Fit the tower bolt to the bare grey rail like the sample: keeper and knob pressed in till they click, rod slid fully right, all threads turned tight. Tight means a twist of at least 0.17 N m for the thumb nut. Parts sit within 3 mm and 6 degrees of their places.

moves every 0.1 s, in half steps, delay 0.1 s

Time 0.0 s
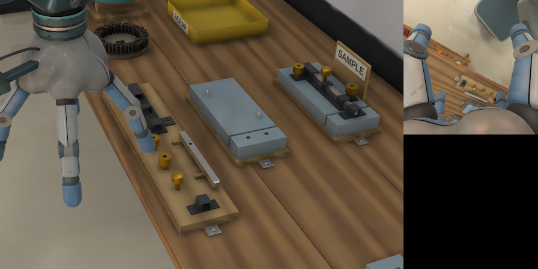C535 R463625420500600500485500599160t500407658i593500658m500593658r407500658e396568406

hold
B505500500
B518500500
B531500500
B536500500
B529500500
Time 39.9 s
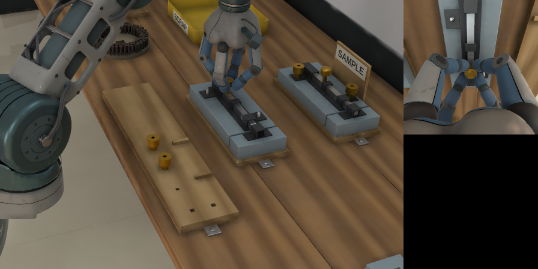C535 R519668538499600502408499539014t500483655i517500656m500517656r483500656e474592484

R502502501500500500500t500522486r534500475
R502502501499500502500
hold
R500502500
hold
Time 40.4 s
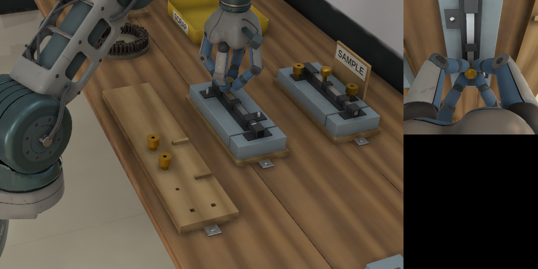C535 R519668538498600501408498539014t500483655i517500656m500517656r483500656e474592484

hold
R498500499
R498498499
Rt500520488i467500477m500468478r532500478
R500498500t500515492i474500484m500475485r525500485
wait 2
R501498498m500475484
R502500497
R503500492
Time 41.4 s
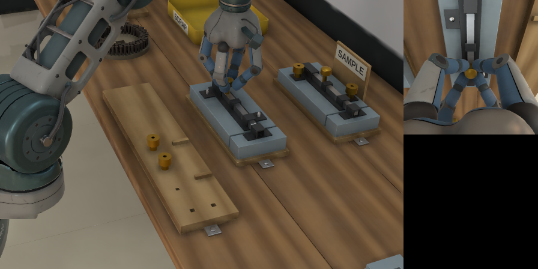C535 R519668538498600501408498539015t500483656i517500656m500517656r483500656e474591483

R504500491
R505500489
R505500489
R504500488
R504500488
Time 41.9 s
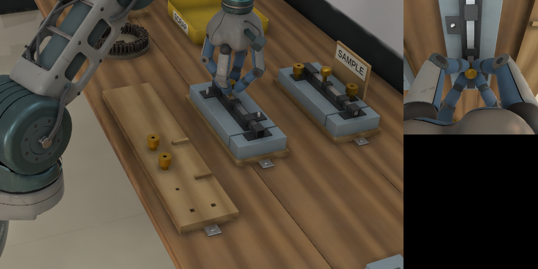C535 R521668536498600501408498539015t500483656i517500656m500517656r483500656e474591481

R504500488
R505500489
R505500489
R505500489
R505500489
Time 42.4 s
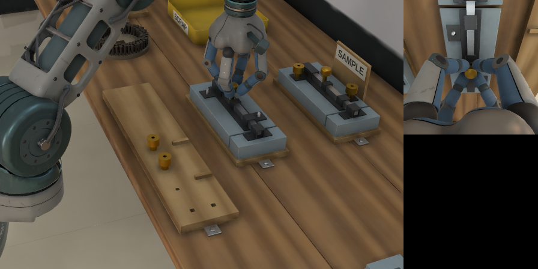C535 R522668533498600501408498539015t500483656i517500656m500517656r483500656e474590479

R504500491
R503500492
Rt500517490i471500481m500471481r528500482
R501500498500500500500t500521487i466500476m500467476r533500477
Rt500522486i464500474m500465474r535500475
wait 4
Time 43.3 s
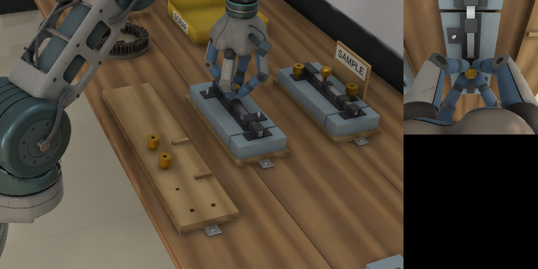C535 R522668532498600502408498538016t500482656i518500657m500518656r482500656e474590479

Rt500520488i467500477m500468477r532500478
Rt500509495i484500491m500484491r515500491
R501498498t500499500i501500500m500501500r499500500
Rt500497500i503500500m500503500r497500500
Rt500496500i504500500m500504500r496500500
R501500498t500493500i508500500m500507500r493500500
Rt500493502m500508501r493500501
R499500502m500505501
Ri503500501
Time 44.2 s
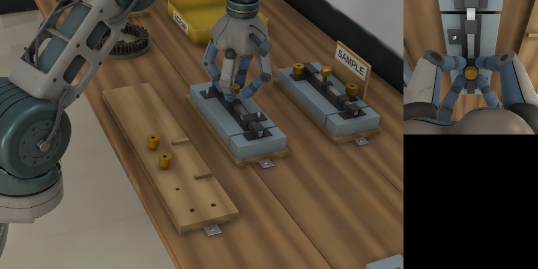C535 R522668531498600502408498538033t500474657i526500657m500527657r474500657e474590479

Rt500499500
R500498500t500499500
R500488500
R500476500
R492460490
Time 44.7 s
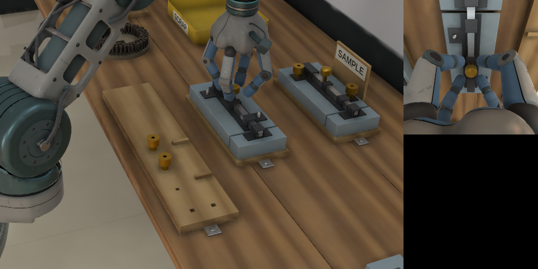C535 R522665532499600502408498538035t500473657i528500658m500527657r473500657e474589479

R483450479498500499500
R467454450
R446468423
R434480406
R429490402497500501500
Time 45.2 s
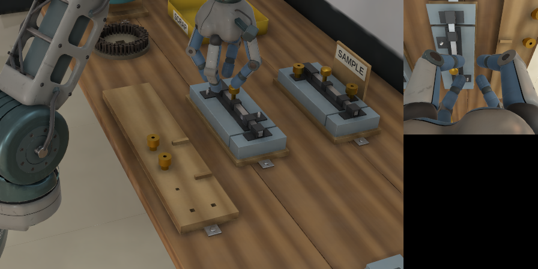C535 R511655517500600501408499538035t500473657i528500658m500527657r473500657e464578463

R431502403
R431512403
R436520409
R443526421497500501500
R456534440
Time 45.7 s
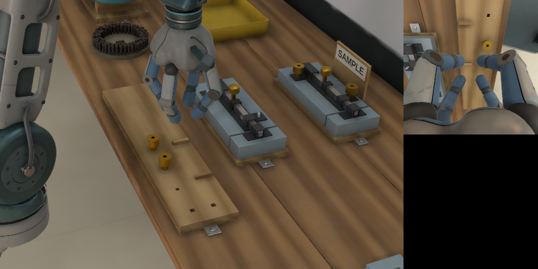C535 R494659493501600500408501538035t500473657i528500658m500527657r473500657e448570442

R471538458
R486534478
R496526492
R498516499
hold
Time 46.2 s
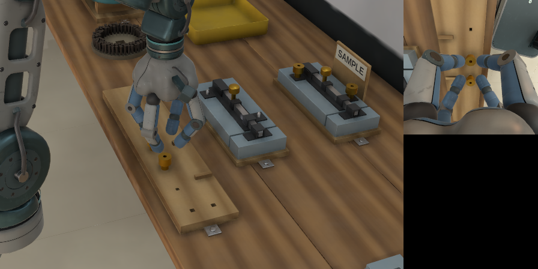C535 R490667487500600499408500538035t500473657i528500658m500527657r473500657e447570439

hold
hold
R500516500
R499534502
R501542503
R500538500503500499500
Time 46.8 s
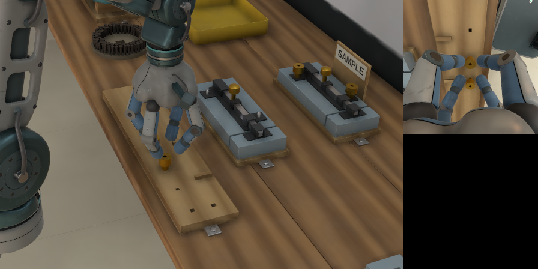C535 R490672487500600499408500538035t500473657i528500658m500527657r473500657e449571441

R501528498
R501516498
R500508500
hold
hold
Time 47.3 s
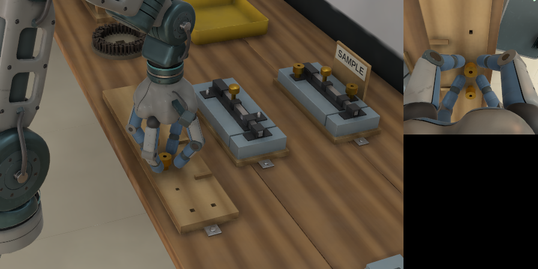C535 R490677487500600500408500538035t500473657i528500658m500527657r473500657e450572442

Rt500506500i493500500m500494500r505500500
Rt500503500i497500499m500498500r501500500
Rt500505498i491500496m500492497r507500497
Rt500505500i495500500m500495500r504500500
Rt500504501i497500501m500496501
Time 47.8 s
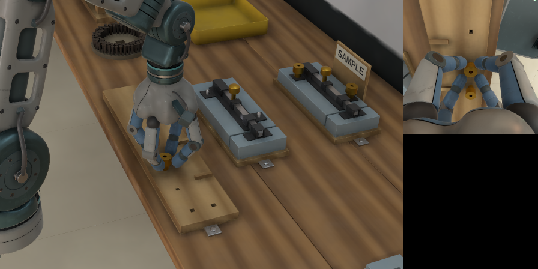C535 R490677487500600500408500538023t500478656i520500656m500521656r478500656e450572442

Ri502500502
Rt500497500i504500500m500503500r503500501
Rr504500501
Rt500503499i498500500m500497499r501500500
Rt500508498i491500497m500490497r506500497
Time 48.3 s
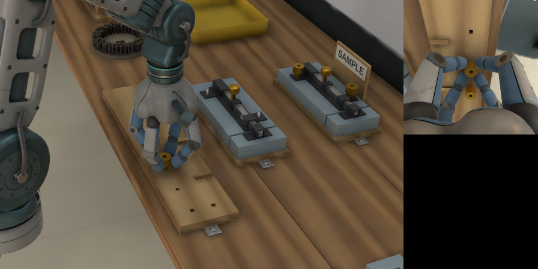C535 R490677487500600500408500538025t500478657i523500657m500522657r481500658e450572442

Rt500512496i484500494m500483494r512500493
Rt500511495i484500492m500484492r514500492
R500498500m500484492
R500484500i484500492
R502466501r512500494
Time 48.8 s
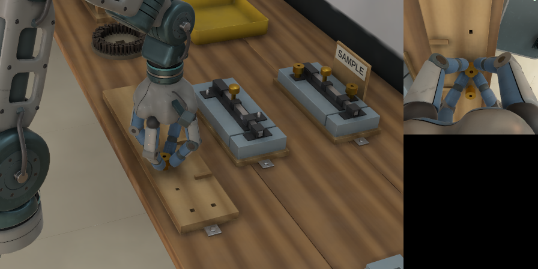C535 R490676487500600500408500538018t500481657i520500657m500519657r483500656e449571442

R510448510500494500500
R527438521500486500500
R554442542499472502500t500512494i482500491m500482491r513500493
R576452563499460502500
R591468576498454499500
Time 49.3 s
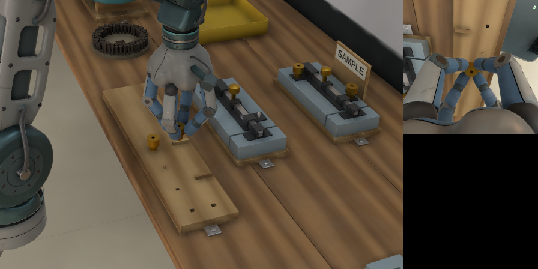C535 R500661496499600500402499520018t500482657i520500657m500519657r483500656e453572446

R594480578499450497500
R596490579500448500500
R596500576500450500500
R587510570501454498500
R574518561501460498500
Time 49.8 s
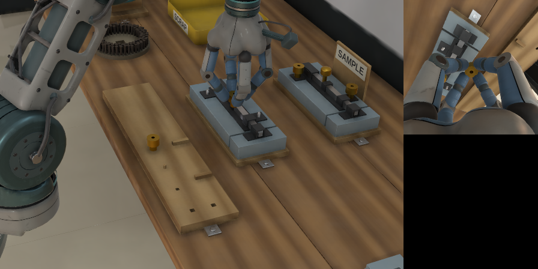C535 R525659515499600499403499475018t500482657i520500657m500519657r483500656e472584468

R556526546501470498500
R537534531501480498500
R519532515502490497500
R507524505
R500512500
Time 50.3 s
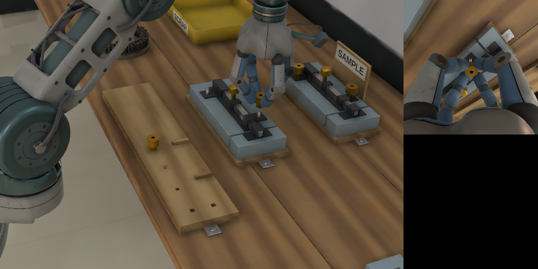C535 R534666522500600500408500460018t500482657i520500657m500519657r483500656e479593476

R500504500m500481490r512500494
hold
hold
R500500500
R500504500497500501500
R501508503494500501500
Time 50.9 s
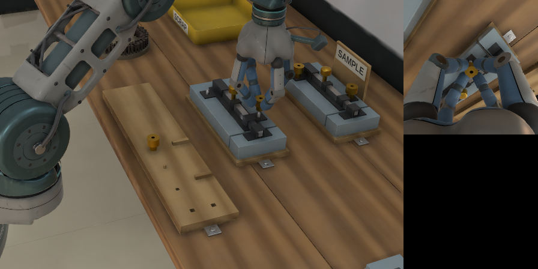C535 R534667522500600500408500460018t500482657i520500657m500519657r483500656e479593476

R501510503494500501500
R500510500e502512504
R498510499
R500510500
hold
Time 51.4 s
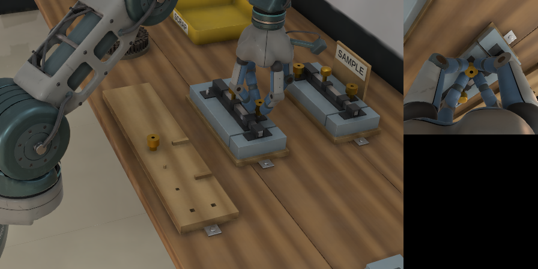C535 R534670523499600497408498460018t500482657i520500657m500519657r482500656e480595478

R500500500
hold
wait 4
R501500498500506500500m500480489r511500494
R501500498501544498500
R500500500499586497500
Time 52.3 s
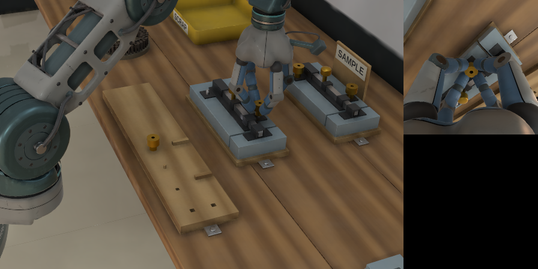C535 R534670523499600497406498465018t500482657i520500657m500519657r482500656e480595478

R500500500499606497500
R500500500499610497500
R498500499499610497500
R498500499499610497500
R498500499499610497500e500500500
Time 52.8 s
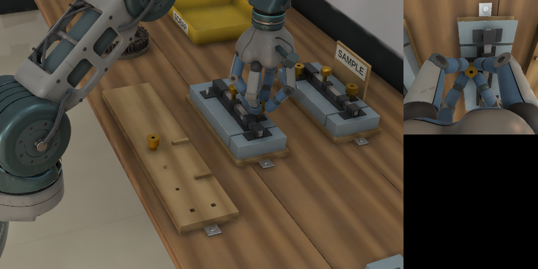C535 R534670523500600497419501558018t500481657i520500657m500518657r482500656e479593479

R498500499499610497500
R498500499499610497500
R497500501499610497500
R497500501499610497500
R499500502499610497500i482500491m499481489r511500495
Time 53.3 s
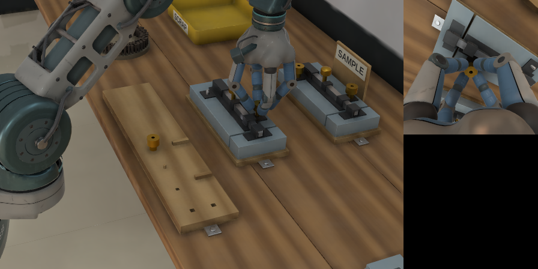C535 R534670522500600498507502600018t500481657i520500657m500518657r482500656e479592479

R499500502499608497500
R499500502499608497500
R499500502499610497500e501500503
R499500502499610497500m499481490
R499500502499610497500i483500491m499481490
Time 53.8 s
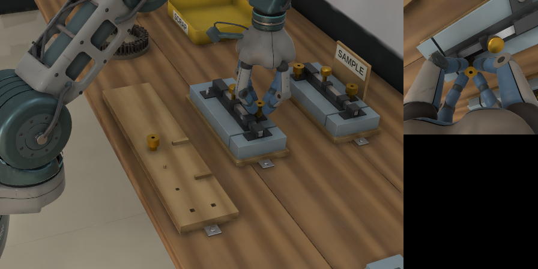C535 R534670522500600497589501546018t500481657i519500657m500518657r481500657e478591480

R499500502499610497500m498480489
R499498502499610497500m498480489
R499498502499610497500m498480489
R501500503499610497500m498480489
R501498503499608497500m498480489
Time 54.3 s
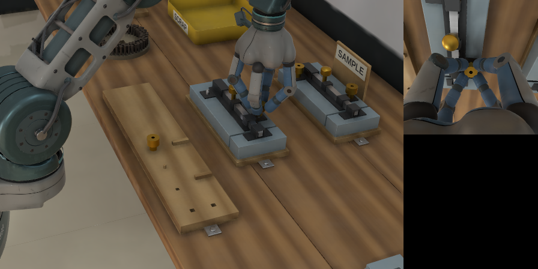C535 R534670522499600497586499449018t500481657i519500657m500518657r481500657e478589482

R501498503499608497500m498480489
R501498503499610494500m498480489
R501498503499610494500m498480489e497496505
R501498503499610497500m498480489
R502498501499610497500m497479489
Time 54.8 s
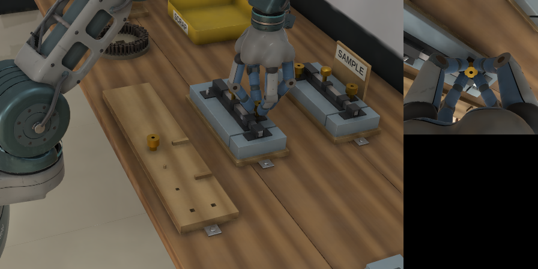C535 R534670522500600497502497400018t500482657i519500657m500519657r482500657e477588484

R502498501499602497500m497479489
R500498500499564497500m497479489
R500498500499524497500m497479488
Rt499512494m497479488
R500498500500500500500t499512494m497479488
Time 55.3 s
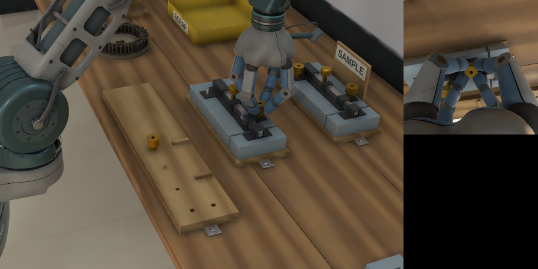C535 R534670523500600497445497416018t500482657i520500657m500519657r482500657e476587485

Rt499512494m497479488
Rt499512494m497479488
Rt500509496i487500494m498484492r508500497
Rt500503499i495500498m499494498r503500499
R501498498t500499500i501500500m500501500r499500500
Rt500498500i502500500m500502500r498500500
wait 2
R501498498500492500500
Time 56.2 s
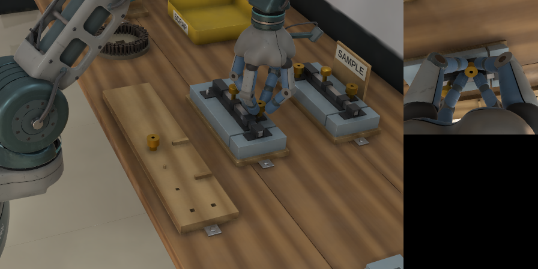C535 R534670522500600497445497416022t500479657i522500657m500521657r479500657e476587485

R501494498503452499500i499500500
R500490500504410501500
R498490499503388502500
R500496500502384501500m500501500
R500500500502384501500t500499500i501500500r499500500
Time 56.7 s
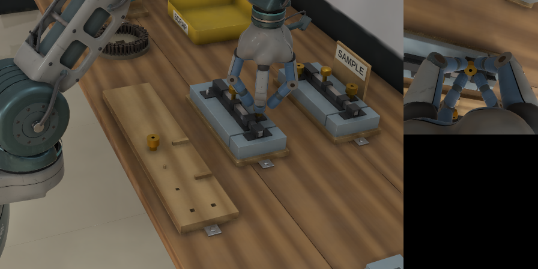C535 R534668522500600499508499400023t500479657i521500657m500521657r479500657e476587482

R500500500502384501500
R500500500500384500500t500498500m500501500
R500500500500384500500r499500500
R500500500500384500500e507510490
R501500498500384500500
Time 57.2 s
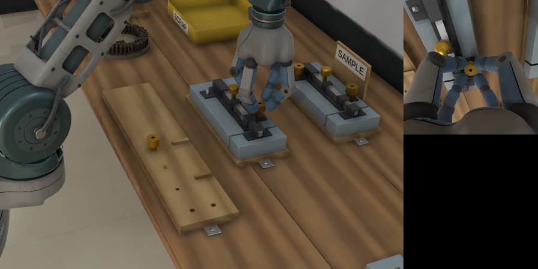C535 R534668522500600500592500460026t500477657i522500657m500522657r478500657e477588480

R498500499499384502500
R499500502499384502500
R499500502500384500500
R501500498500384500500
R501500498500384500500
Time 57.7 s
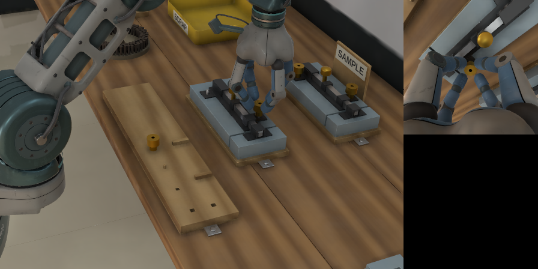C535 R534668522500600500579500562026t500477657i522500657m500523657r478500657e478590478

R500500500500384500500
R500500500500384500500e506512492
R499500502500384500500
R500500500499384502500
R500500500500384500500
